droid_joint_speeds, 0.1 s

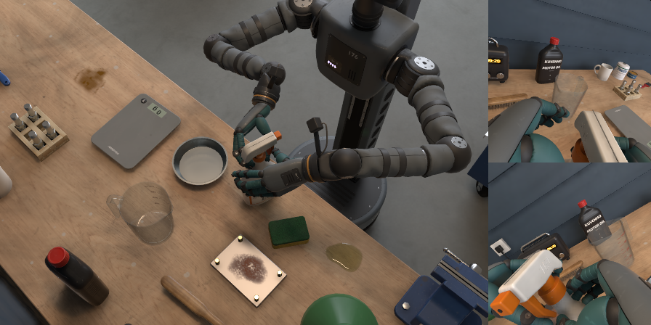R joints 73 31 -63 123 -156 74 -45, 502 47 184, 41 83 -37, 90 -44 1, 25, tips 16 33 123, 22 72 126, 5 75 127, -12 78 122, -27 64 110. L joints 108 50 -92 88 122 -45 41, 527 60 210, -13 -77 -62, -99 16 0, 96, tips 15 5 125, 21 -106 124, 4 -106 125, -13 -107 122, -28 -104 102. Torso joints 644. Camera 957 468 1232, -35 -37 -86, -69 72 -3

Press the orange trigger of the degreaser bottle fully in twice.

[-0.02, 0.04, 0.01, -0.02, 0.01, -0.06, -0.03, 0.89, 0.000, 0.000, 0.000, 0.000, 0.000, 0.000, 0.000, 0.000, 0.000, 0.000, 0.000, 0.000, 0.000, 0.000, 0.000, 0.16, 0.33, -0.10, 0.44, -0.03, 0.03, 0.15, 0.21, -0.004, 0.014, 0.001, 0.000, 0.000, 0.000, 0.000, 0.000, 0.000, 0.000, 0.000, 0.000, 0.000, 0.000, 0.000, 0.002]
